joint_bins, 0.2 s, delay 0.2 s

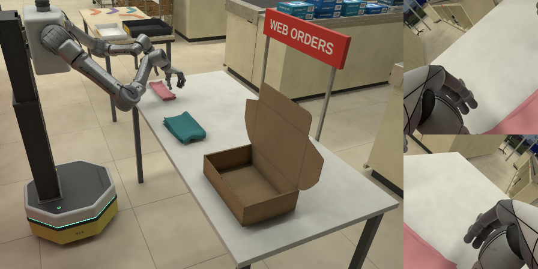R joints 37 30 -42 105 22 -80 46, 676 -121 880, 1 2 -100, 98 18 2, 40, tips 14 23 134, 25 78 136, 7 79 135, -11 79 132. L joints 41 30 -48 104 22 -81 53, 675 101 879, 1 -1 -100, -99 15 -1, 39, tips 14 -23 134, 25 -78 135, 6 -79 135, -11 -79 131. Torso joints 741. Base. Camera 16 -1875 1696, 37 77 -52, 91 -42 3

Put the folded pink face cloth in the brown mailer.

128 152 131 129 188 159 62 166 128 125 128 128 131 128 128 131 128 128 131 128 132 143 126 129 171 158 72 146 128 128 128 128 128 128 128 128 128 128 128 128 128 128 128 128
